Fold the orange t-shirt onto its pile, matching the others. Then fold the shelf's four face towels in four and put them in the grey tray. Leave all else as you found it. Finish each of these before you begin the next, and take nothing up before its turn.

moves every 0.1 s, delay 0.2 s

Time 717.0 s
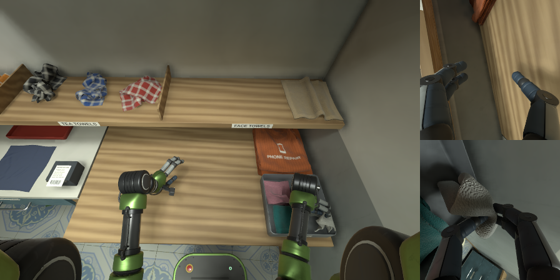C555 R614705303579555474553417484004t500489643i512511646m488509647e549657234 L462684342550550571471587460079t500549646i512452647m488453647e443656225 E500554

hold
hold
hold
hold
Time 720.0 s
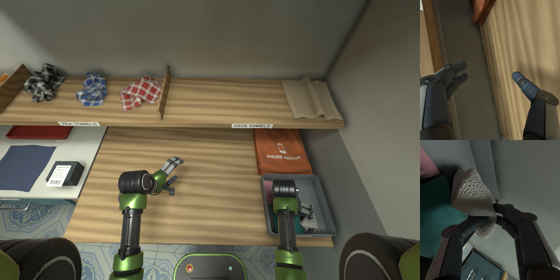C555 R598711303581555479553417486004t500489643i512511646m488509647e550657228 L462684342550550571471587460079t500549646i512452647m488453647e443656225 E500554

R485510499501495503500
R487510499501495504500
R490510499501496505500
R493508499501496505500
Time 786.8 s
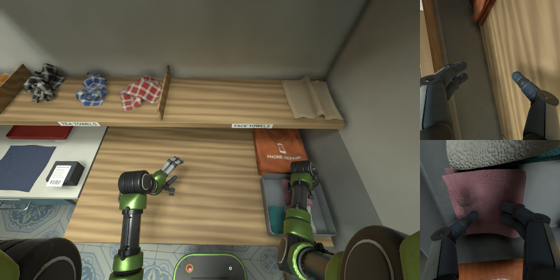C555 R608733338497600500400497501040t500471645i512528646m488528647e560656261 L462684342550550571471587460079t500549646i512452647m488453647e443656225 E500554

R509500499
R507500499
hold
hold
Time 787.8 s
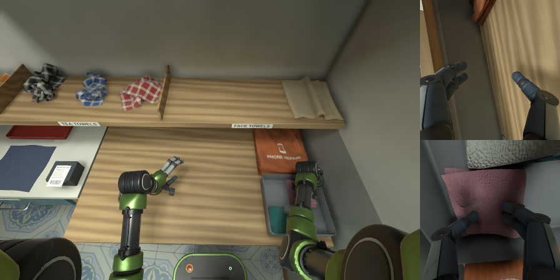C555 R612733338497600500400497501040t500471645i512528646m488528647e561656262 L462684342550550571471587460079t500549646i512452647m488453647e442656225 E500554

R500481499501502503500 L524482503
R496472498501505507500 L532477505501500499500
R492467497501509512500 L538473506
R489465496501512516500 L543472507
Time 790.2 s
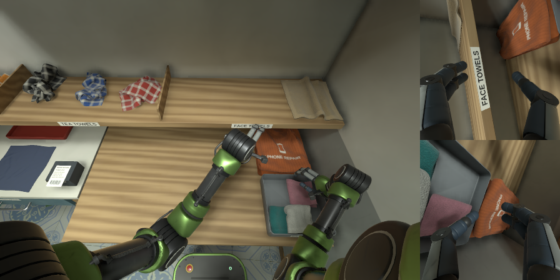C555 R595692335466568564464427558040t500471645i512528646m488528647e552658244 L546654360551546573474589463079t500549646i512452647m488453647e469649271 E500554

R493485503510515506500 L553497511
R495488502508512505500 L553498511
R496491502506509503500 L551498513
R497494501504506502500 L546498517
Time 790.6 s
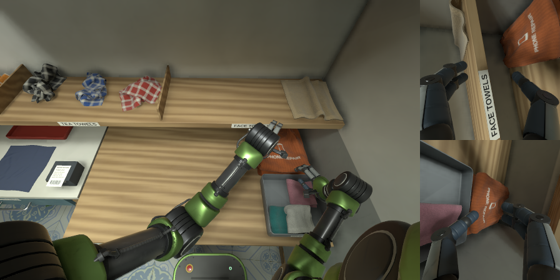C555 R593687337474558577481418554040t500471645i512528646m488528647e548658239 L563653364551546573474589463079t500549646i512452647m488453647e480643277 E500554

L541499523
L534501532
L529504539
L523507538
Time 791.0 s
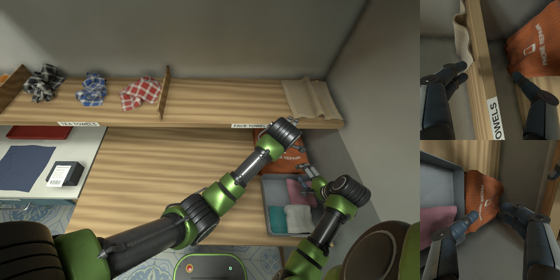C555 R592685338478554581486416552040t500471645i512528646m488528647e546658237 L578653371551546573474589463079t500549646i512452647m488453647e491633284 E500554

L518510533
L511512525
L507511518
L503508510
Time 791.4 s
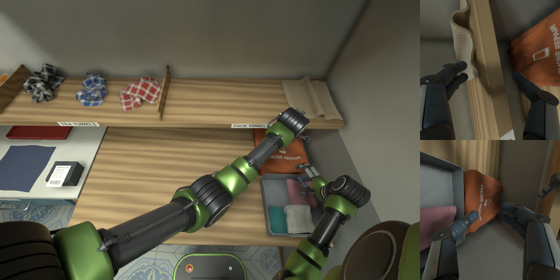C555 R592685338478554582486416552040t500471645i512528646m488528647e546658237 L586656382551546573474589463079t500549646i512452647m488453647e497621292 E500554

hold
hold
hold
hold
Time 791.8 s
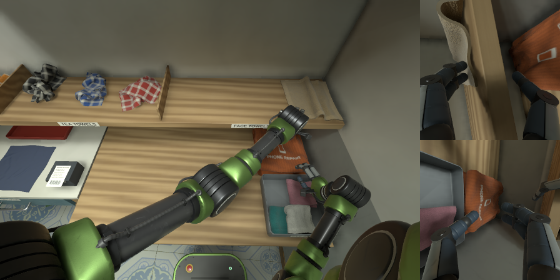C555 R592685338478554582486416552040t500471645i512528646m488528647e546658237 L588658386552545573474589463079t500549646i512452647m488453647e499618294 E500554

hold
hold
L498498498
R498499499 L497498498
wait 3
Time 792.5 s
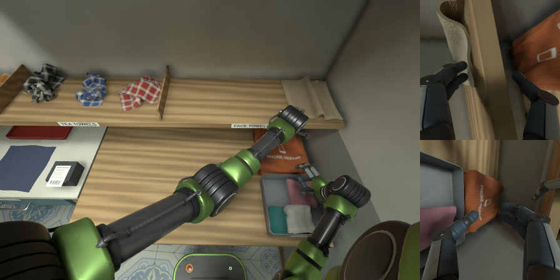C555 R592685338478554582486416552040t500471645i512528646m488528647e546658237 L587658386552546573474589463079t500549646i512452647m488453647e499618294 E500554

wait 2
L499499499
hold
L499499500
hold
L499500500
hold
L500500500
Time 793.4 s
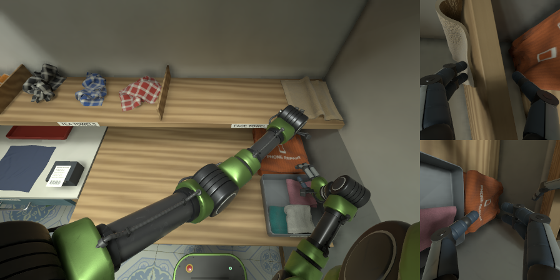C555 R592685338478554582486416552040t500471645i512528646m488528647e546657237 L587658386552546573474589463079t500549646i512452647m488453647e498618295 E500554

hold
hold
hold
hold
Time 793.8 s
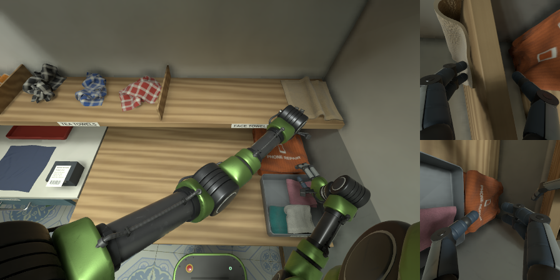C555 R592685338478554582486416552040t500471645i512528646m488528647e546657237 L588659387552546573474589463079t500549646i512452647m488453647e499618295 E500554

L497499499
L494499499500499500500
L489500500
L484500501500498500500
L478501502
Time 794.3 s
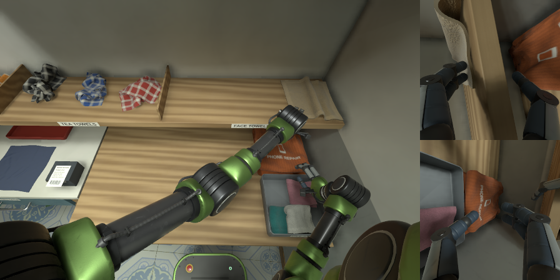C555 R592685338478554582486416552040t500471645i512528646m488528647e546657237 L587659387551546573474589463079t500549646i512452647m488452647e499618295 E500554

L472500502500498500500
L468500501500497500500
L466500501
L465501500501497500500
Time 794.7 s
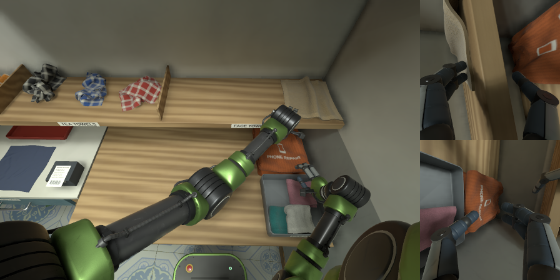C555 R592685338478554582486416552040t500471645i512528646m488528647e546657237 L579659388550546574474589462080t500549646i512452647m488452647e493624293 E500554

L465501501501497500500i500501500
L465500500500496500500
L465500500500496500500m500502500
L465500500500496500500i500502500
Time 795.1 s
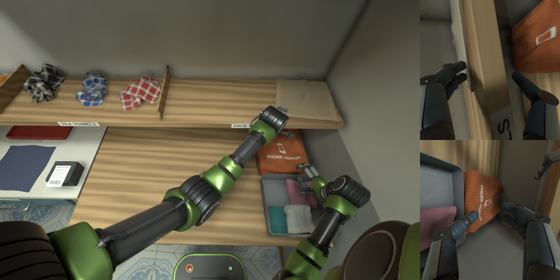C555 R592685338478554582486416552040t500471645i512528646m488528647e546657237 L568660388547545576476589462081t500549646i512451647m488451647e487631291 E500554

L465501501500496500500m500503500
L465501501500496500500i500503500
L466502503500496500500
L466503503500496500500i500503500m500504500
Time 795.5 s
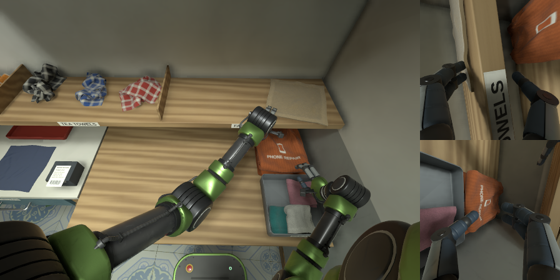C555 R592685338478554582486416552040t500471645i512528646m488528647e546658237 L558660389544545578477589461081t500549646i512451647m488451647e481636289 E500554

L467503504500496500500i500504500
L467504504500496500500i500504500
L467505505500496500500i500505500m500505500
L467506506499496500500m500506500
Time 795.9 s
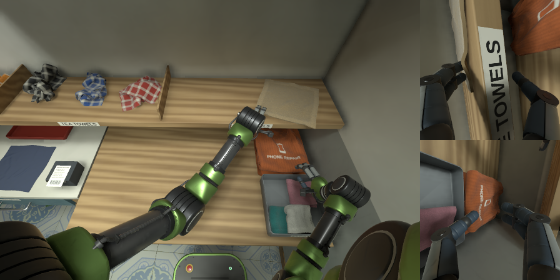C555 R592685338478554582486416552040t500471645i512528646m488528647e546658237 L549660390541545579479589460081t500549646i512451647m488450646e477639288 E500554

L466506506499496500500
L468506505499496500500i500507500m500508500
L471507505i500508500m500509500
L476507504499497500500i500509500
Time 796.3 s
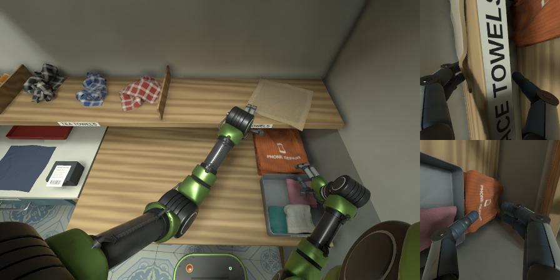C555 R592685338478554582486416552040t500471645i512528646m488528647e546658237 L539661393539544581481590460083t500549646i512449646m488449646e473642287 E500554

L480507504i500510500m500511501
L486507502i500511500m500512501
Li500512500m500514501
L494506500498499501500i500513500m500515500
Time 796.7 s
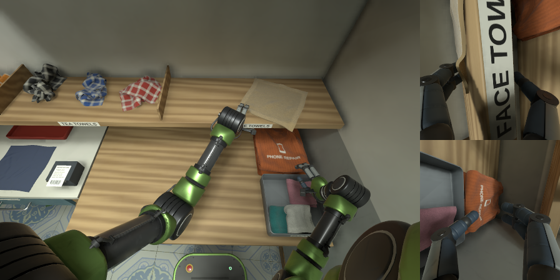C555 R592685338478554582486416552040t500471645i512528646m488528647e547658237 L532661394537544582482590460084t500549646i512448646m488447646e469643286 E500554

Li500514500m500516500
Li500515500m500517500
Li500516501m500517500
Lm500518500
R498497500t500492500i500508500m500508500 Li500517501m500519500
R496494501500501500500t500483500i500517500m500517500 Lm500519500
R493488503501503500500t500482500i500518500m500519500 L497506498i500517500m500519500
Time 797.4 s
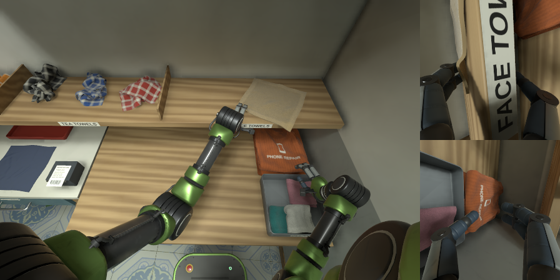C555 R592685338478554582486416552040t500471645i512528646m488528647e546658238 L531661395536543582482590460083t500549646i512449646m488449646e468644286 E500554

R489483504501505500500t500487500i500513500 Li500517500m500520500
R486477507502507500500 Li500517500
R483472509502509500500 Li500518500m500520499
R482468512503510500500
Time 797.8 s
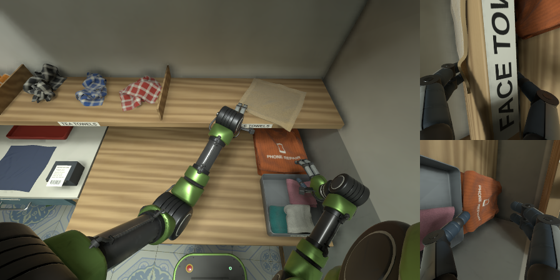C555 R590681339481553583488415552076t500453646i512546647m488546647e546657236 L531660395536543582482590460081t500549646i512451646m488450647e468644286 E500554

R482467514503510501500
R482465515503510501500 Lm500520499
R481464517503511501500 Li500517499
R481462518503511500500
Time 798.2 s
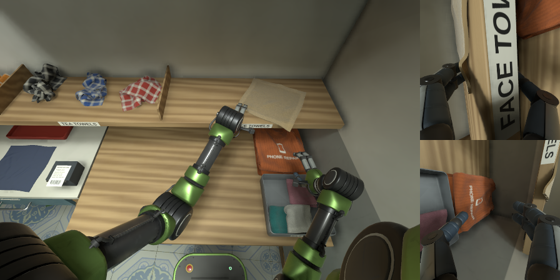C555 R585672343490551586494414550079t500452646i512547647m488548647e547657235 L531660395536543582482590460080t500549646i512452647m488451647e468644286 E500554

R481461520503511500500 Li500517499
R483465522504511500500 Lm500520499
R484471524504511500500 Li500517499
R486480527503510500500
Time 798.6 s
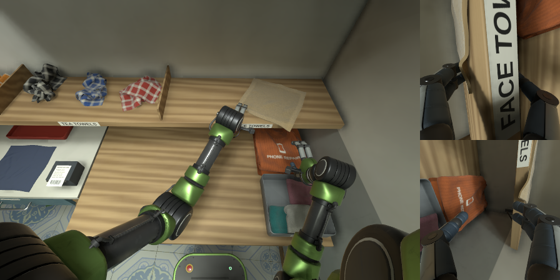C555 R580660349501548588500412548079t500452646i512547647m488548647e550658240 L531660395536543583482590460080t500549646i512452647m488452647e469644286 E500554

R489489532502508500500 Li500517499
R491496536501506500500
R493500539500505500500 Lm500520498
R495504536500504500500
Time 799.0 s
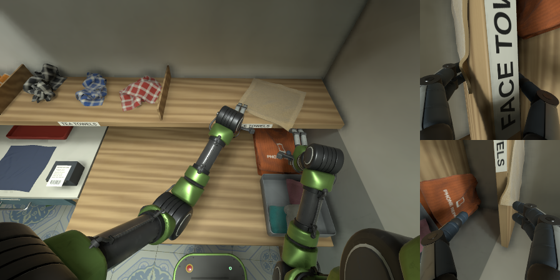C555 R576654358510545588505411545079t500452646i512547647m488548647e553658247 L531660395536543583482590460080t500549646i512452647m488452647e469644286 E500554

R497509531
R498512523 Lm500520498
R499513516
R499511509
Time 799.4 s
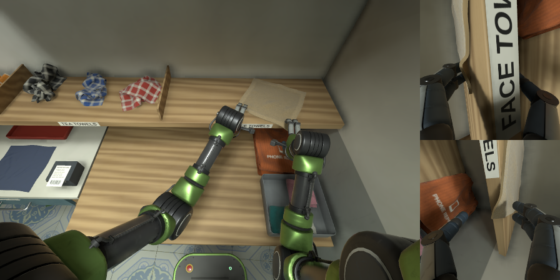C555 R575655370514546588507411545079t500452646i512547647m488548647e554657255 L531660395536543583482590461079t500549646i512453646m488452646e469644286 E500554

Lm500520499
hold
hold
R499500500
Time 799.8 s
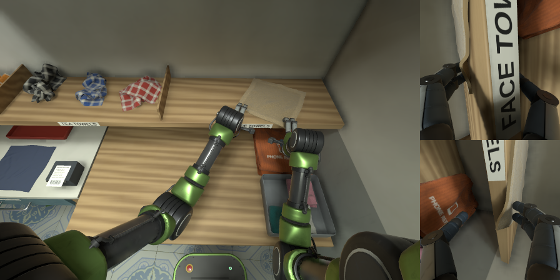C555 R575659373514545588507411545079t500452646i512547647m488548647e554657256 L531660394536543583482590461079t500549646i512453646m488452646e469644286 E500554

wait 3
L498508496
R499500501 L498507495i500516500
hold
L498507496
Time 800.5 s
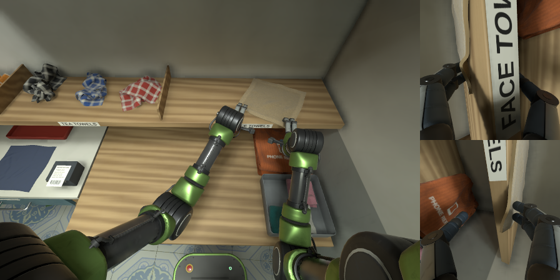C555 R575659373514545588507411545079t500452646i512547647m488548647e554657256 L531660394536543583482590460079t500549646i512453646m488452646e469644286 E500554

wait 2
R499500499 L497507495
R499501499 L496506493i500515499m500519499
L495505491i500514499m500518499
L495505489
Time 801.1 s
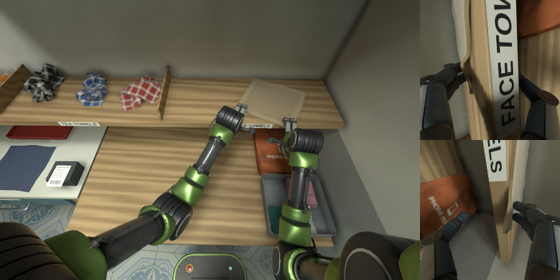C555 R575659373514545588507411545079t500452646i512547647m488548647e554657256 L531660394536544582482590460078t500549646i512454647m488453647e468644285 E500554

L494506488
Rm500499500 L495506488m500516499
L496506491i500512500
Li500511500
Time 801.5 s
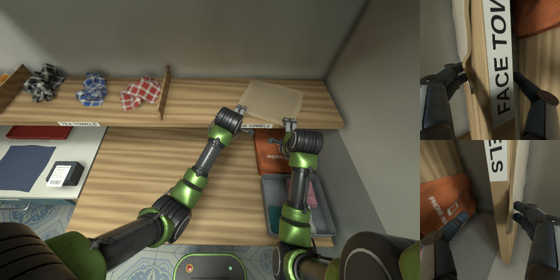C555 R575659373514545588507411545080t500452646i512548647m488548647e554657256 L530659391536544582482590460077t500549646i512455647m488455647e467645283 E500554

L498506496m500515499
Li500510500m500514499
Rm500498500
Li500509500
Lm500513499
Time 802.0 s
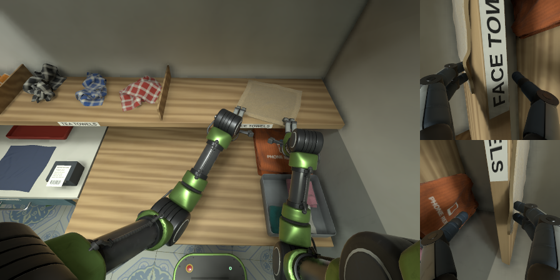C555 R575659373514545588507411545080t500452646i512548647m488548647e554657256 L529659390536544582482590460077t500549646i512455647m488455647e467646282 E500554

R500500499500499500500 L498506495
R500500499500497500500 L497506493i500508500m500512499
R501500499500495500500 L496505489i500508499
R501499499500493500500i500499500 L495504487i500508499m500512499
R502499499500491500500 L495503485i500508499m500512499
R503499499500490500500 L495503484
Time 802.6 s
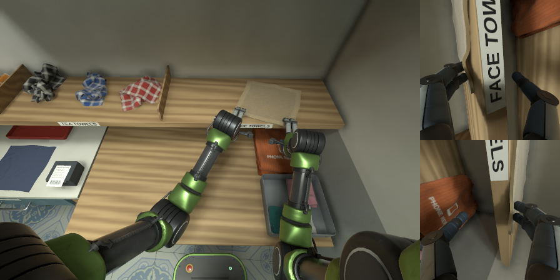C555 R576659373510545589505411545080t500452646i512548647m488548647e555657256 L528659387536544582482590459078t500549646i512454647m488454647e466647281 E500554

R503500500500490500500i500498500 L495504483i500507500m500511499
R503500500500489500500 L495504483i500506500
R502500500500489500500m500498500 L496504483m500510500
R503499500500489500500 L497504483i500505500
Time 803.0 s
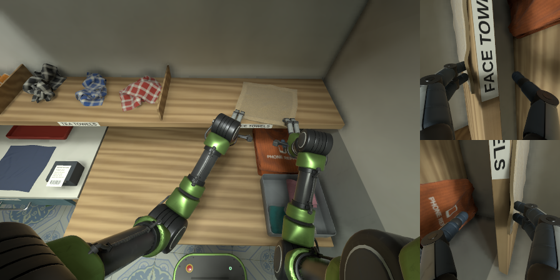C555 R577659373500545589500411545080t500452646i512548647m488548647e556657257 L527659383536544582482590459077t500549646i512454646m488455646e464649277 E500554

R502499500500490500500 L497503483m500509500
R503500500500490500500 L497503483i500505500
R502500500500491500500 L498503484i500505500
R502500499500492499500 L498503486m500509500
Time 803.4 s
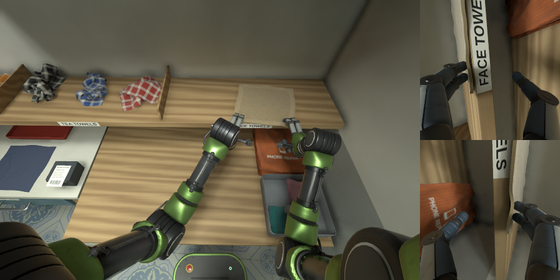C555 R577659373490545589495411545079t500452646i512548647m488547647e557657258 L526659378536545582482590459078t500549646i512454646m488454646e463650274 E500554

R501499499500494499500i500498500 L499503489i500504501
R500500499500495500500 L499503491m500508500
hold
Li500504500
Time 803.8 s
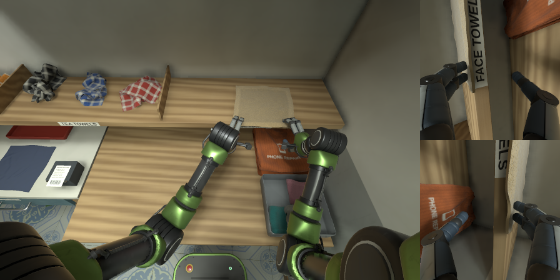C555 R578659373483545588491411544079t500452646i512548646m488547647e558656259 L525659375536545582482589459078t500549646i512453647m488453647e462651271 E500554

hold
Lm500508500
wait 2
R499497499499500499500t500505500i500494500m500494500 L501500497t500496500i500505500m500502500
R499495497i500495500m500495500 L501498496m500501500
R499494496i500495500m500495500 L501497495t500496500i500504500m500501500
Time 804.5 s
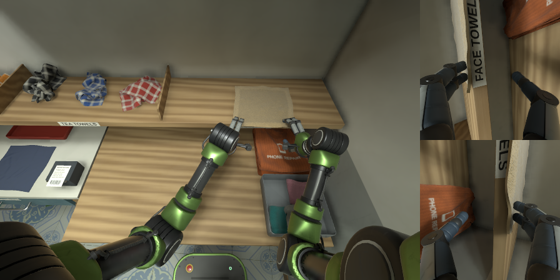C555 R578659373482545587491411544079t500452646i512548646m488548647e558656260 L525659374536545582482589459079t500549646i512453647m488453647e462652271 E500554

R499494495t500505500i500495500m500495500 L501496494499500500500t500495500i500504500m500501500
R499495494t500505500i500495500m500495500 L501495494i500504500m500501500
R499495494t500505500i500495500m500495500 L501495493t500495500i500504500m500501500
R499494493t500505500i500495500m500495500 L501494494t500495500i500505500m500500499
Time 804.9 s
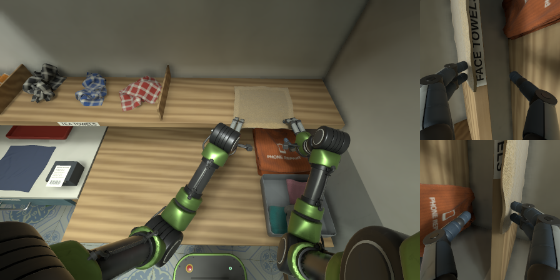C555 R578658372482546587490411545067t500459646i512542646m488542647e558656260 L526659373535546582482589458072t500542646i512455647m488453647e462652270 E500554

R499494494t500505500i500495500m500495500 L500495494t500495500i500505500m500499500
R498495496t500505500i500495500m500495500 L500495496t500495500i500505500m500499500
R498495498t500505500i500495500m500495500 L500495498t500495500i500505500
R498495500t500505500i500495500m500495500 L500495500t500495500i500505500
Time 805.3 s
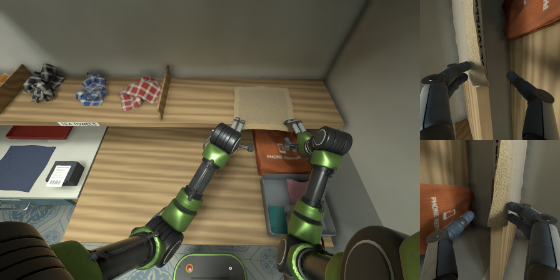C555 R578656370482546587490411545055t500464646i512537647m488537647e558656259 L526657371535546581482589458064t500537646i512460647m488452646e462652270 E500554

R498495501t500505500i500495500m500495500 L500495501t500495500i500505500
R498495501t500505500i500495500m500495500 L500495501t500495500i500505500
R499495501t500506500i500495500m500495500 L500496501t500494499i500505499
R499495501t500506500i500495500m500495500 L499496500t500494499i500506499
